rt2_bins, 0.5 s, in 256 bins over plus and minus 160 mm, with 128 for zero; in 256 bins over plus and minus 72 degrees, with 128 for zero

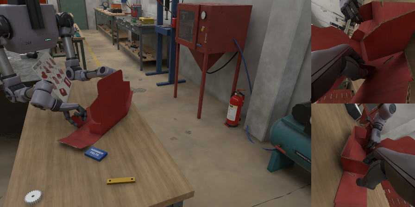R 512 -131 840, 42 14 -90, 7 98 19, 36, tips 15 21 124, 23 72 125, 5 73 125, -11 40 66, -27 38 60. L 560 122 816, 48 3 -88, -27 95 -12, 0, tips 15 -38 124, 21 -50 123, 5 -51 125, -12 -43 56, -28 -40 51. Base. Camera 1364 -749 1447, -47 76 -45, 85 53 1

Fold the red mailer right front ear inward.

0 127 128 129 127 127 128 165 128 130 128 128 126 128 128 127 128 128 128 128 128 128 128 128 128 128 128 128 128 255 128 128 128 128 128 128 128 128 128 128 128 128 128 128 128 128 128 128
